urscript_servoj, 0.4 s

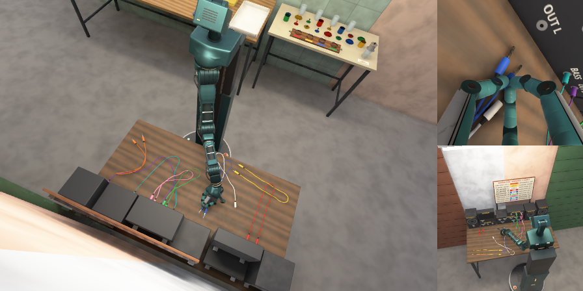R joints -33 15 81 10 -57 90, 553 237 24, 70 -17 -70, 13 -92 36, 5, tips 0 -11 152, 8 4 151, -11 6 152. Torso joints 687. Base. Camera 870 305 1374, -47 -10 -88, -39 91 11
servoj([-0.5823, 0.2578, 1.4090, 0.1671, -0.9864, 1.5770])
rq_move(246)
set_thumb([0.000, -0.011, 0.152])
set_index([0.008, 0.004, 0.151])
set_middle([-0.011, 0.006, 0.152])
set_torso([0.687])
set_base([0.000, 0.000, 0.0000])

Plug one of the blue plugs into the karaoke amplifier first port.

servoj([-0.5388, 0.2456, 1.4240, 0.1991, -0.9971, 1.5268])
rq_move(255)
set_thumb([0.000, -0.008, 0.151])
set_index([0.006, 0.003, 0.151])
set_middle([-0.006, 0.004, 0.150])
set_base([0.000, 0.000, 0.0001])
